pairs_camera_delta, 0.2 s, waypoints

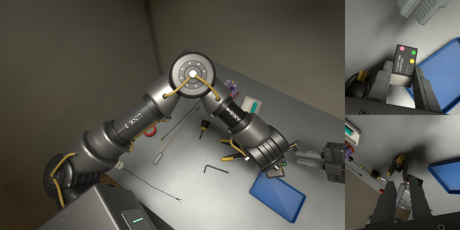R 438 145 634, -57 2 82, 29 94 17, 20. L 364 169 661, 56 30 77, 10 90 -42, 29. Base. Camera 793, -7 -42 -90

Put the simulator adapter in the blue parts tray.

R: position x=+0 y=+0 z=+0 | L: position x=+5 y=+56 z=-11 rotation rx=-0.1 ry=+2.1 rz=+4.5 grip=-29 | base forward=+0 left=+0 turn_left=+0.0
